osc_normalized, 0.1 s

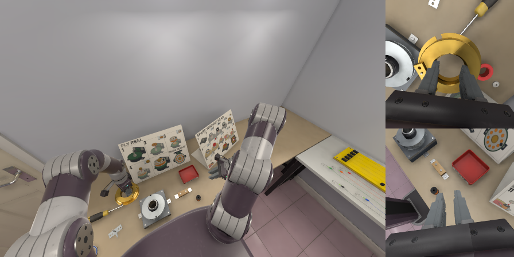R 280 -291 184, 31 53 -79, 87 -50 0, 20. L 438 170 126, -7 13 -99, 88 48 0, 40. Base. Camera 17 -38 881, 65 -33 -69, -45 -89 0

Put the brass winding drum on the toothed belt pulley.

[0.000, 0.000, 0.000, 0.000, 0.000, 0.000, 0.58, -0.108, -0.105, -0.001, 0.008, -0.001, 0.138, -0.38, 0.000, 0.000, 0.000]
